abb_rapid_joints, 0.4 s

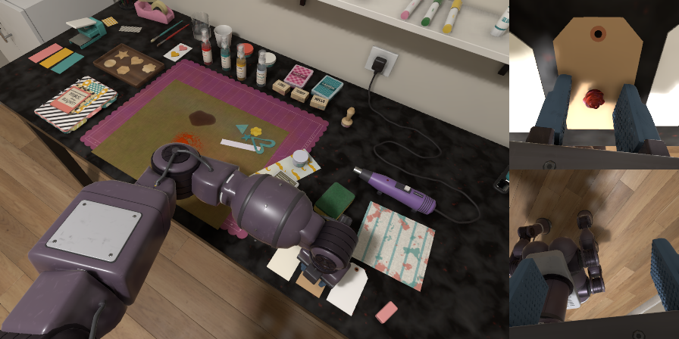R joints 58 120 7 130 -55 91 -126, 530 -306 304, 0 0 -100, 0 -100 0, 94. L joints 64 78 -27 111 75 -91 78, 675 346 14, 0 0 -100, 57 -82 0, 40. Torso joints 63. Camera 486 187 726, 12 54 -83, 98 -20 1
T_ROB_R: MoveAbsJ [58.1,119.9,7.4,130.2,-54.9,91.1,-126.5], vmax, fine, tool0;
T_ROB_R: g_MoveTo 94.0;
T_ROB_L: MoveAbsJ [64.3,77.7,-26.9,110.8,75.4,-91.3,78.5], vmax, fine, tool0;
T_ROB_L: g_MoveTo 40.2;
Set_torso [62.6];

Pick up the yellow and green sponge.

T_ROB_R: MoveAbsJ [58.0,119.9,7.4,130.2,-54.9,91.1,-126.5], vmax, fine, tool0;
T_ROB_L: MoveAbsJ [65.5,79.3,-25.4,110.8,78.0,-93.1,77.9], vmax, fine, tool0;
T_ROB_L: g_MoveTo 80.2;
